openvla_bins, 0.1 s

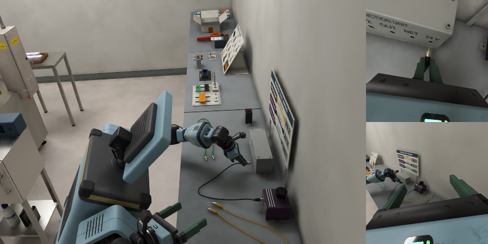R 17 262 908, 80 -34 50, 57 15 -81, 110. L 304 202 1613, 62 66 43, -3 57 -82, 13. Base. Camera 1163, -9 -82 -57

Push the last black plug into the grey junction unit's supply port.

128 128 128 128 128 128 255 129 128 128 128 128 128 0 128 128 128
